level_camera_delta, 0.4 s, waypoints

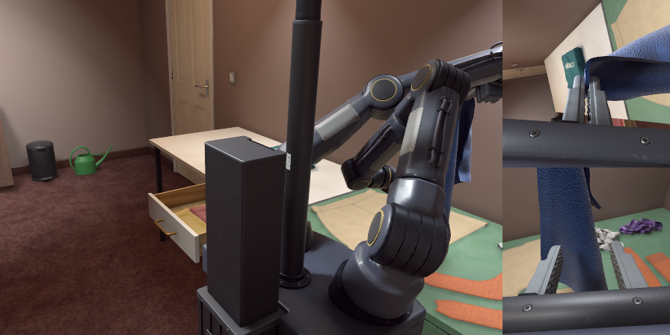R 493 400 1045, 92 19 34, 35 0 -94, 50. L 617 161 1107, -1 53 85, 1 85 -53, 3. Base. Camera 1491, 1 33 94, 100 -2 0

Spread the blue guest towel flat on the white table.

R499499500 L501499499500500500498 B500499500
